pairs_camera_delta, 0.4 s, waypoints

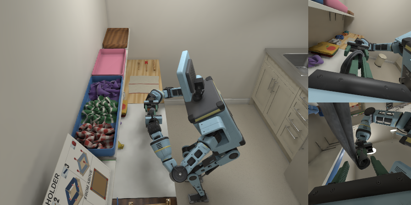R -20 56 1655, 4 42 -90, 100 -2 3, 64. L -8 73 1609, -5 -45 89, 100 -2 4, 10. Base. Camera 1348, 2 -78 -62

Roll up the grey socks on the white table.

R: position x=+7 y=+5 z=-10 rotation rx=-0.1 ry=+0.1 rz=+0.0 grip=-6 | L: position x=+0 y=+0 z=+0 grip=-1 | base forward=+0 left=+0 turn_left=+0.0
